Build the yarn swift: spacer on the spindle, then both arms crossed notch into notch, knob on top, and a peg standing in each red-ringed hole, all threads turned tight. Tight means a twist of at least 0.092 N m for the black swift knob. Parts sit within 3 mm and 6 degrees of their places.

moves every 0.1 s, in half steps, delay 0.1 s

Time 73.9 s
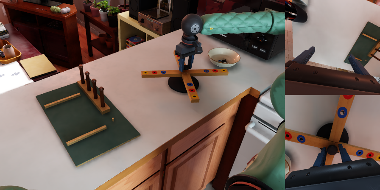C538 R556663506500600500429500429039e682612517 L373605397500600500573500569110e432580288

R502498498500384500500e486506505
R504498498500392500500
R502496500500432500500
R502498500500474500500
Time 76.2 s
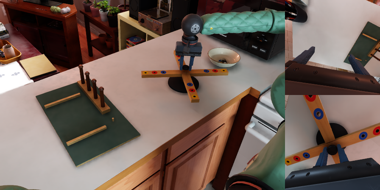C538 R556663506500600500407500536030e682610517 L373605397500600500573500569110e432580288

R502498498500614500500
R502498498500616500500
R500498498500614500500e488490503
R500498498500616500500
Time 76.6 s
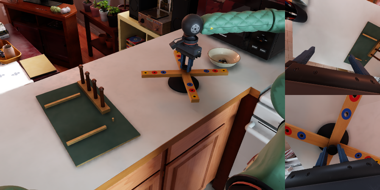C538 R556663506500600500464500593030e682608517 L373604397500600500573500569110e432580288

R500498498500616500500e488486501
R500498500500614500500
R500498500500614500500e488488501
R500498500500616500500
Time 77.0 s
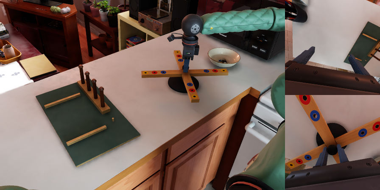C538 R556663506500600500545500589030e682605516 L373605397500600500573500569110e432580288

R500498500500616500500e488488501
R500498500500614500500
R500498500500616500500e488486501
R500498500500616500500
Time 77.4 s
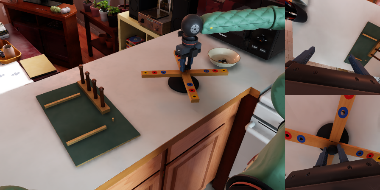C538 R556663506500600500593500538030e682603515 L373605397500600500573500569110e432580288

R500498500500618500500e488486501
R502498500500616502500
R502498500500616500500e490486499
R502498500500618500500
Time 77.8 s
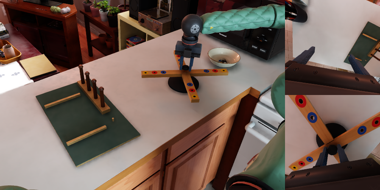C538 R556663506500600500585500447030e682600515 L373605397500600500573500569110e432580288

R502498500500616500500e488484499
R502498500500606500510
R502498500500568500509
hold
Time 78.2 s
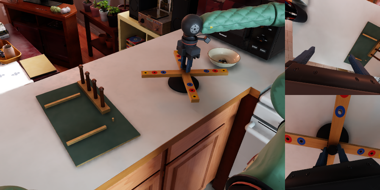C538 R556664506500600500538500407039e682598514 L373605397500600500573500569110e432580288

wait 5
R502496498
hold
hold
hold
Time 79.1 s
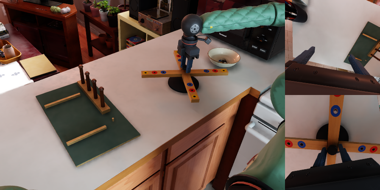C538 R556663506500600500538499408039e682598514 L373605397500600500573500569110e432580288

R502498500502454500500e488502505
R502498500500408500500
R502498498500386500500e489514509
R502498498500388500500
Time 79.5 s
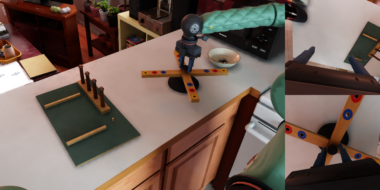C538 R556663506500600500585500448039e682600515 L373605397500600500573500569110e432580288

R502496500500384502500e492512507
R504500500500386500500
R502498498500384500500e488510507
R502498498500382500500
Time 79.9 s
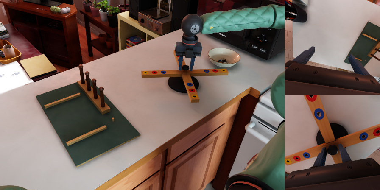C538 R556663506500600500598500518039e682602515 L373605397500600500573500569110e432580288

R502496500500386500500e490512507
R502498500500386500500
R502498500500384500500e488512507
R502498500500386500500
